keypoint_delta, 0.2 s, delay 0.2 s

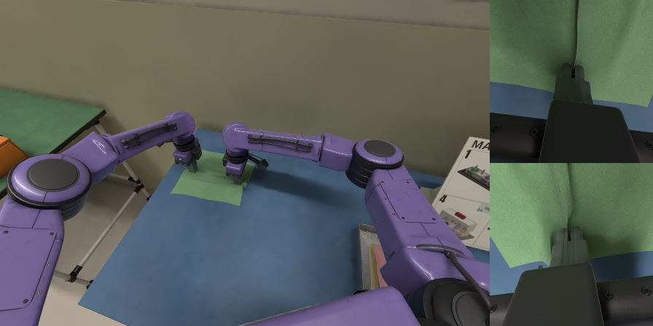R -24 592 420, 0 100 0, 28 0 96, 2. L -196 592 471, 0 100 0, -28 0 -96, 2. Base. Head -12 50. Camera 605, 0 77 64, 100 0 0

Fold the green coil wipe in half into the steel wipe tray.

R501494501501500505499500496 L499494501501500505499500496 B500500500
